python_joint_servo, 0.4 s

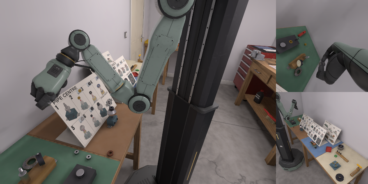R joints 28 9 135 35 -105 -73, 525 -111 340, 43 -29 -86, 56 83 0, 8, tips 23 37 128, 24 72 131, 8 54 76, -13 52 67. Torso joints 838. Base. Camera 446 441 654, -43 -76 -49, -88 47 3
arm.servo_j([0.487, 0.148, 2.357, 0.611, -1.841, -1.270])
arm.gripper.move(0.008)
arm.move_thumb(0.023, 0.037, 0.128)
arm.move_index(0.024, 0.072, 0.131)
arm.move_middle(0.008, 0.054, 0.076)
arm.move_ring(-0.013, 0.052, 0.067)
torso.move(0.838)
base.move(0.000, 0.000, 0.000)

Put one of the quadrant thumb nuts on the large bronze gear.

arm.servo_j([0.480, 0.151, 2.351, 0.601, -1.836, -1.265])
arm.gripper.move(0.000)
arm.move_thumb(0.024, 0.043, 0.126)
arm.move_index(0.025, 0.065, 0.127)
base.move(-0.081, 0.000, 0.000)
